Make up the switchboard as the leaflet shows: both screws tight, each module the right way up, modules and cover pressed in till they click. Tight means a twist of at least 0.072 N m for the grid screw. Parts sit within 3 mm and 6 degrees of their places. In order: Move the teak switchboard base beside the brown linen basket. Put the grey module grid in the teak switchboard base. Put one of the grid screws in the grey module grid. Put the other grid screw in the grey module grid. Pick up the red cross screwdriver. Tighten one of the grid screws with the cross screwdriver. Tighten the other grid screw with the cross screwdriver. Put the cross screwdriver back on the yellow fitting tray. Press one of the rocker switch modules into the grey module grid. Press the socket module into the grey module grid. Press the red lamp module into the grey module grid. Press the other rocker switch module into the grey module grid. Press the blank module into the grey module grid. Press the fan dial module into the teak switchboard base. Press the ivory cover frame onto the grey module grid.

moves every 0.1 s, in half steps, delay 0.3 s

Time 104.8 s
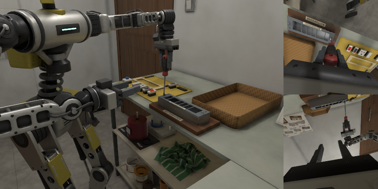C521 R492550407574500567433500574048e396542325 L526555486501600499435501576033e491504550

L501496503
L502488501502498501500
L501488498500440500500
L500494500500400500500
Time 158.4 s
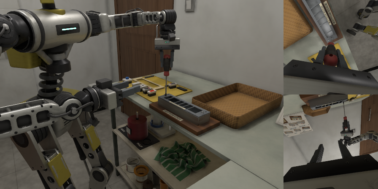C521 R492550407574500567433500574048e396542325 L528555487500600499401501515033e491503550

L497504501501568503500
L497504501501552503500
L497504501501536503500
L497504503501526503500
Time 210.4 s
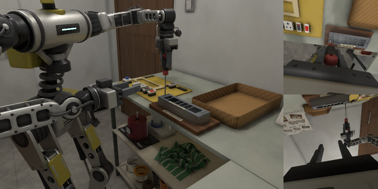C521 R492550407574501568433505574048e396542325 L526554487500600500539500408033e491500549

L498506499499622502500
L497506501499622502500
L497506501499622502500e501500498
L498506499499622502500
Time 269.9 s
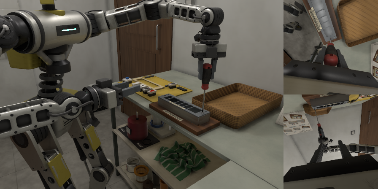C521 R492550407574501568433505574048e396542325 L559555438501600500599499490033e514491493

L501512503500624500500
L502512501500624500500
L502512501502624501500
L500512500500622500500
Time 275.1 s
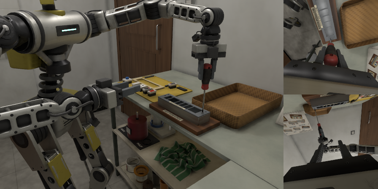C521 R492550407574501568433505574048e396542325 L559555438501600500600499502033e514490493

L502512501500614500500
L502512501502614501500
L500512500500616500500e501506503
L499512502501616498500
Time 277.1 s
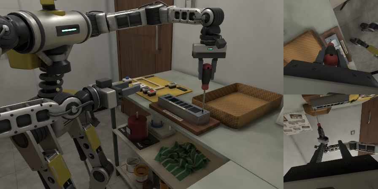C521 R492550407574501568433505574048e396542325 L559555438500600500401500517032e515497495

L502512501500574500500e501506503
L502512501500574500500e502508501
L502512501500574500500
L500512500500574500500
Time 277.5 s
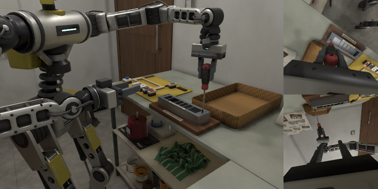C521 R492550407574501568433505574048e396542325 L559555438501600500424501565032e515497495

L500512500500574500500
L500512500500574500500
L502512501500574500500
L502512501500574500500
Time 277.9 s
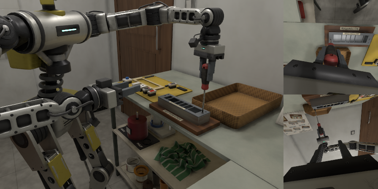C521 R492550407574501568433505574048e396542325 L559555438501600500468500595032e515498495

L502512501500574500500
L500512500502574501500
L500512500500570500500
L500512500500548500500
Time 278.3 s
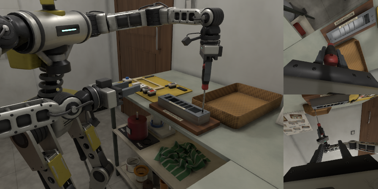C521 R492550407574501568433505574048e396542325 L559555438501600500519500598032e515499495

hold
hold
L502502501500500500500
hold
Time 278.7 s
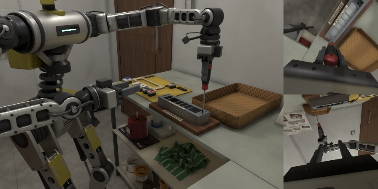C521 R492550407574501568433505574048e396542325 L559555438501600500554500584033e515499495

hold
L500502500
hold
L500502500500502500500
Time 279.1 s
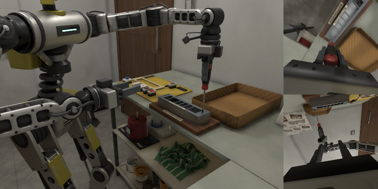C521 R492550407574501568433505574048e396542325 L560555438500600500554500584033e515499495

L500502500500510500500
L500504500500520500500
L500504500500528500500
L500504500500528500500
L501504498500520500500
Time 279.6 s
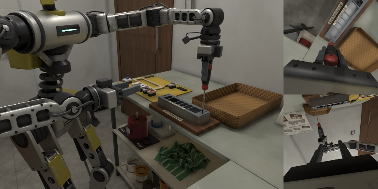C521 R492550407574501568433505574048e396542325 L560555438500600500556500583033e515499495

hold
hold
L500504500
hold
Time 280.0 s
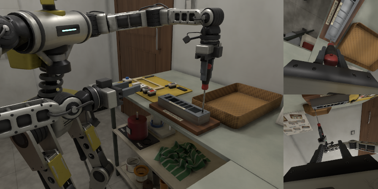C521 R492550407574501568433505574048e396542325 L560555438500600500568500574033e515500495

L500504500500494500500
L500504500500484500500
L500504500500484500500
hold
L500490500500494500500
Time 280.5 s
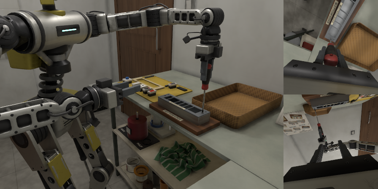C521 R492550407574501568433505574048e396542325 L560555438500600500565500576033e515500495

L499476504500488500500
L490468513500464500500
L482472523500438500500
L479476533500422500500
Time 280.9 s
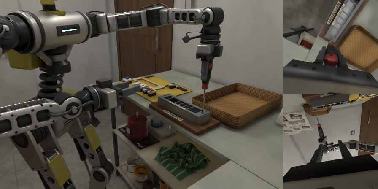C521 R493550407574501568433505574048e396542325 L560554438501600500560500580033e515499495

R501500503 L475482536499416502500
R508500514 L472484539499414502500
R516500530 L472486539500414500500e488480549
R527500551502500501500 L474486539500414500500e486482548
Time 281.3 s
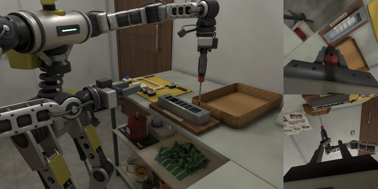C521 R492550407574501568432505574048e396542325 L556548444501600500516500599033e514496501

R538500568 L472486539499414502500e486490546
R544500579502500501500 L472490539499414502500e485490545
R546500586 L474490539500414500500e485494544
R547500589501500503500 L474490539500414500500e483494545
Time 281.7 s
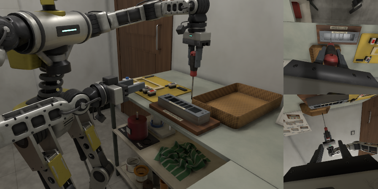C521 R497550416574501568432505573048e400552330 L550545452501600500454500589033e512493512

R548500587 L471492540500414500500
R548500587501500503500 L471492540500414500500
R546500586502502501500 L472492539499414502500
R545500588502502501500 L474494539499414502500
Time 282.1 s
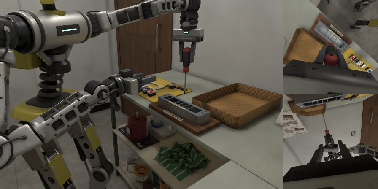C521 R507550434573500568432503573048e413569350 L544543460501600500410501543033e508491522

R545502588501500503500 L471496540500414500500
R544500581 L473498537500418500500e475496537
R539500571502500501500 L476502534499426502500e477496532
R528502554 L484504524499444502500
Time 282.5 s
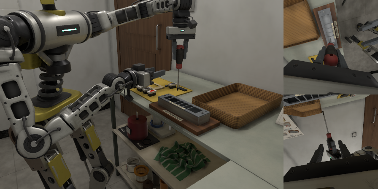C521 R517550454574500567433501574048e424576371 L538542469500600500402500480033e504491531

R520502536 L490506515502462501500
R511500517 L495506507502480501500
hold
hold
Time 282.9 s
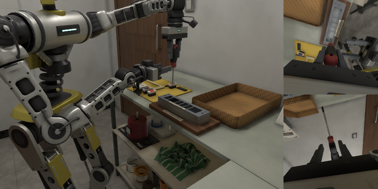C521 R525550468574500568432500574048e432576386 L533542475500600499423500437033e499491538

hold
R513502511502500501500
R525500523
R531498531
R533498532
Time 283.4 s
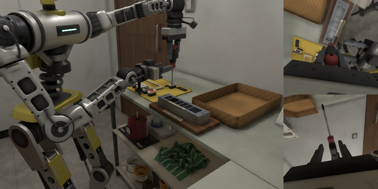C521 R525550469574500568432500574048e433575389 L533543476500600500426500432033e498491539

R529500526
R522500519
R513500511
hold
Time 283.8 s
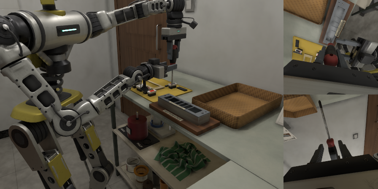C521 R532549475574500568432499574048e439573394 L533543476500600500426500432033e499491539

hold
hold
R500502500500498500460
R500500500500498500460
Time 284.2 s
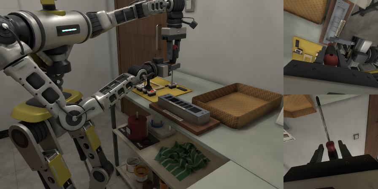C521 R535549478574500568432500574048e442571396 L533543476500600500426500433033e499491539

R501500498500500500466
hold
hold
hold
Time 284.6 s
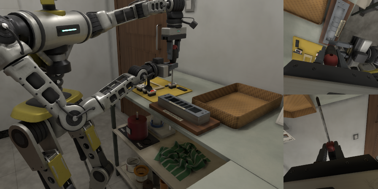C521 R535550478573500568432500573023e442570395 L533543476500600500426500433033e499491539

hold
hold
L500500500500500500518
hold
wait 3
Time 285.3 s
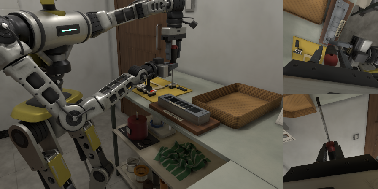C521 R535550478573500568432500573023e442571395 L533543476500600500426500433050e499491539

hold
R499500502492500493500 L497500503
R499500502479500481500 L493500508
R500500500465500467500 L489500513
R500498500455500457500 L485504516
R500500500444502450500 L482506519
R500500500438502444500 L481510522
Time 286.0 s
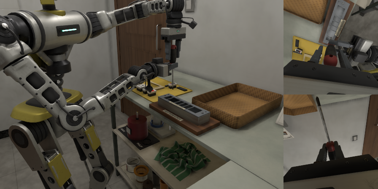C521 R535550478573500568432509573023e443570395 L532543477500600500426500433051e498492540

R500498500435500441500 L481514522
R501500498433500440500 L481520522
R500500500436500443500 L484522519501500498500
R498500499441500447500 L485520516
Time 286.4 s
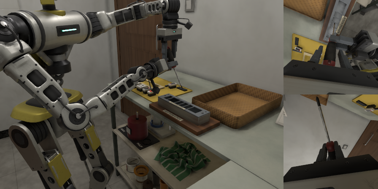C521 R535550478574500568446560559023e447567389 L529544481500600500426500433051e495493544

R500500500451500455500 L489518511
R500500500461502463500 L493518508
R500500500473502475500 L495512507
R500498500487500489500
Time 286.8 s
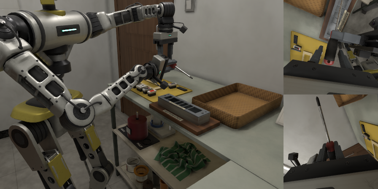C521 R535550478574500568481596521023e452563383 L525548485501600500426501433051e491496549

L500500500
R500500500
hold
hold
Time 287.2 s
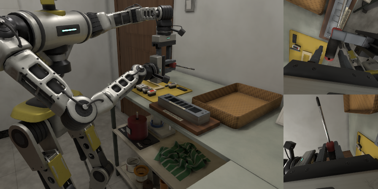C521 R535549478574499567501600500023e454561382 L524551486501600500426501433051e490498550

hold
R499500502
hold
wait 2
L500500500500498500460
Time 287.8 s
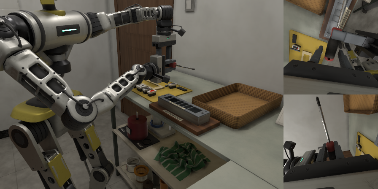C521 R535550478574500567500600500023e454560382 L524551486501600500426501433051e490498550

L500500500500498500460
L500500500500500500460
L500500500500500500490
L500500500500500500490
L500500500500500500490
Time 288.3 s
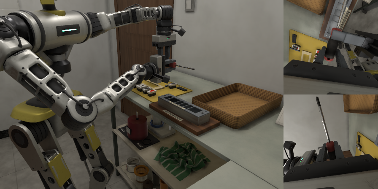C521 R535550478574500567500600500023e454560382 L524551486501600500427501432033e490498550

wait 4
R497498501500500500525
hold
R500500500
L500500500
hold
hold
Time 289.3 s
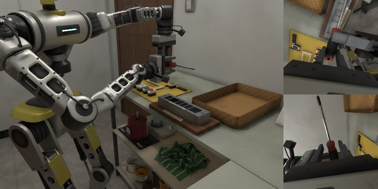C521 R535549478574500567500600500048e454560382 L524551486500600500427500432032e490498550

R492500493
R479500481
R462502466
R445502449
R437500437
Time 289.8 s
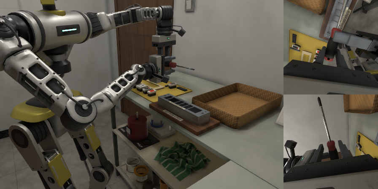C521 R534549477574500567500600500048e454561381 L524551486500600500427500432032e490498550

R436500428
R439500419 L505500508500508500500
R446500413 L513498522500522500500
R454498409 L522506543501540498500
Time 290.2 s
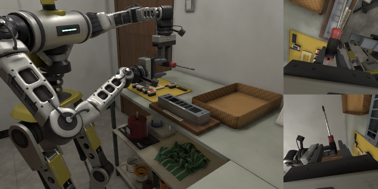C521 R522549465574500567500600500048e447564369 L524551486500600500427500432032e490498550

R456498408 L532520562501558498500
R456498408 L538534573503570499500
R456500408 L539542575503576499500
R459500407 L539546575503578497500
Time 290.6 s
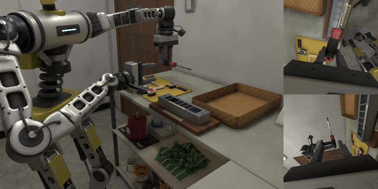C521 R511550448574500567500600500048e434563351 L526551491501600500416501445032e488499552

R457500406 L539548575503578497500
R460500409 L538554573503578499500
R462500415 L535558569504578500500
R468500432 L533564564505578498500
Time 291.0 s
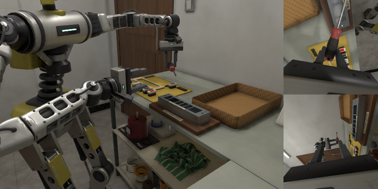C521 R501550426574500567500600500048e417556335 L536561509502600501400502504032e482504557

R478500453 L530570557504578500500e501504498
R489500472 L524574544504570500500e511504494
R498500489 L516574525503556499500e514506492
L506570511503536499500e514508491
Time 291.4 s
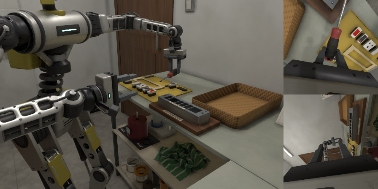C521 R493550410574500567500600500048e398547327 L543575524504600503419501558032e480507558

L501568503e517508489
L500562500e520508486
L501554498e518508486
L498542499e515506489
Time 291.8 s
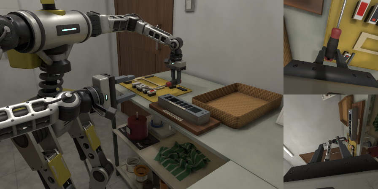C521 R492549407574500567500600500048e394545326 L546591529505600504444500583032e483508556

L498532499
L500518500
hold
L500502500
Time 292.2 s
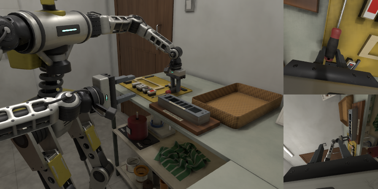C521 R492549407574500567500600500048e395545326 L546602529505600504444500583032e487510553

R500500500
hold
L500502500498500499530
hold
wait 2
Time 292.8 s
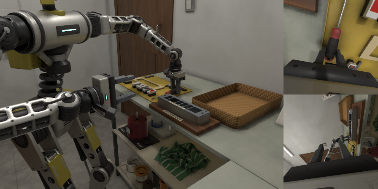C521 R492549407574500567500600500048e394545326 L546603529505600504444500583032e488510553

hold
L500500500
L500490500
L500472500
L502466501500486500500
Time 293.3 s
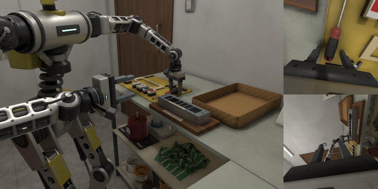C521 R492549407574500567500600500048e394545326 L546603529505600503444501583062e488510553

L500476504498458499500
L499488508496438499500
L500492511496428499500
L499492513496426500500
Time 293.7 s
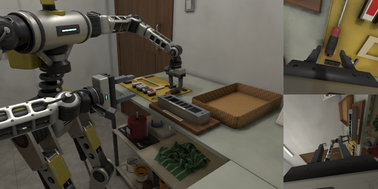C521 R492549407574500567500600500048e394545326 L546599529505600503441501580062e486509554

L501492515496424500500
L501494515496424499500
L499496514498424499500
L499496514498426499500
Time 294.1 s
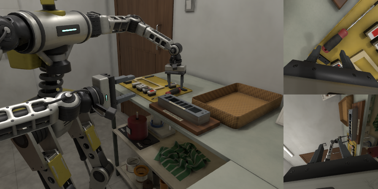C521 R492549407574500567500600500048e394545326 L546596531504600502406503535062e484509555

L499494513496426499500
L499494514496424499500e498494506
L501496515496424499500
L501496513496424499500
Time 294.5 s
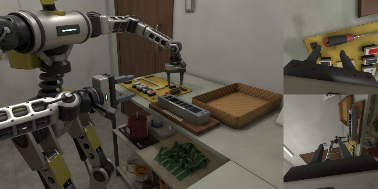C521 R492549407574500567500600500048e394545326 L546595535503600503402504479062e483509556

L499496514497424501500
L499496514497424501500
L501496515498426499500
L501496515498426499500
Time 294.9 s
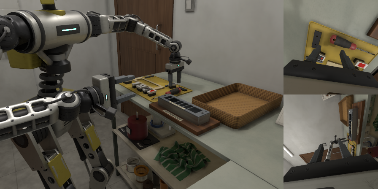C521 R492549407574500567500600500048e394545326 L546594538503600502429503429062e482509557

L499496514498424499500
L499496514498424499500
L501496515498424499500
L501496515498424499500
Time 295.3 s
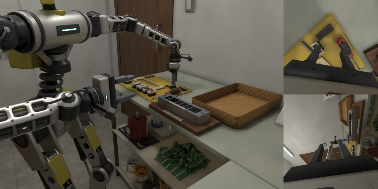C521 R492549407574500567500600500048e394545326 L546593541502600501478502402062e481509557

L501496515497426501500
L501496515497426501500
L499498514498424499500
L498498516500424500500
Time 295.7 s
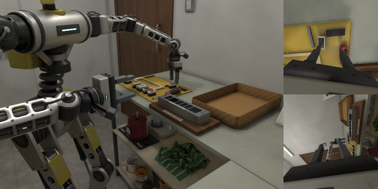C521 R492549407574500567500600500048e394545326 L546592544502600501535500406062e480509558

L499498514499424502500
L501498515497424501500
Re501500498 L501498515498426499500e500494500
L500498517500426500500
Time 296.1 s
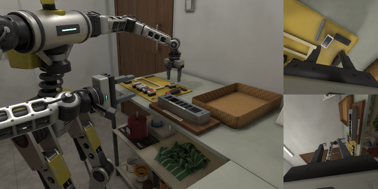C521 R492549407574500567500600500048e394545326 L545592548501600501580499440062e479509559

L501498513499424502500
L499502514499426502500
L499502513499432502500
L498504510500444500500
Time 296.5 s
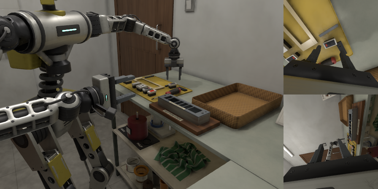C521 R492549407574500567500600500048e394545326 L546591551501600500600499492062e479509559

L500504506500460500500
L500504504500476500500
hold
hold
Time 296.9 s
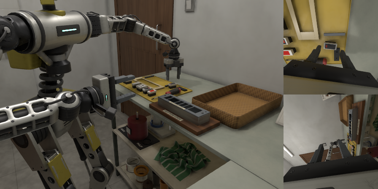C521 R492549407574500567500600500048e395545326 L545592553500600500594500534062e479509559

hold
L499518497500498500500
L497536497
L497540497500498500500
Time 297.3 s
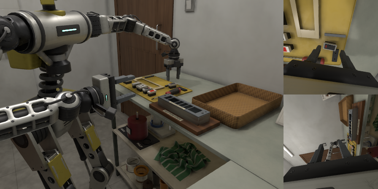C521 R492549407574500567500600500048e395545326 L545592554500600500590500544062e479509559

L499532497
L500518500
L500508500
hold
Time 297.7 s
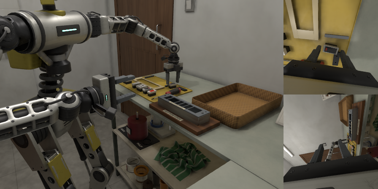C521 R492549407574500567500600500048e395545326 L545599553500600500589500546062e481510557

hold
L500498500500500500460
L500498500500500500460
L500500500500500500460
